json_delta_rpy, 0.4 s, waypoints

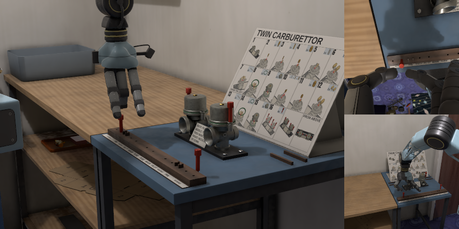R 628 314 889, 0 1 -100, -36 -93 -1, 17, tips 0 -21 158, 30 122 160, 0 19 160, -30 123 159. Base. Camera -172 -953 1232, 59 77 -24, 79 -62 -3

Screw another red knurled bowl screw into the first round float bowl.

{"arm": {"position": {"x": -0.6, "y": 2.8, "z": -1.8}, "rotation": {"roll": 0.0, "pitch": 0.0, "yaw": 0.5}, "grip": 0.12, "thumb": {"thumb_x": 0.0, "thumb_y": -0.5, "thumb_z": 0.1}, "index": {"index_x": 0.0, "index_y": 4.5, "index_z": -4.4}, "middle": {"middle_x": 0.0, "middle_y": 0.3, "middle_z": -0.1}, "ring": {"ring_x": 0.0, "ring_y": 2.0, "ring_z": -1.9}}, "base": {"forward": -0.1, "left": 0.0, "turn_left": 0.0}}
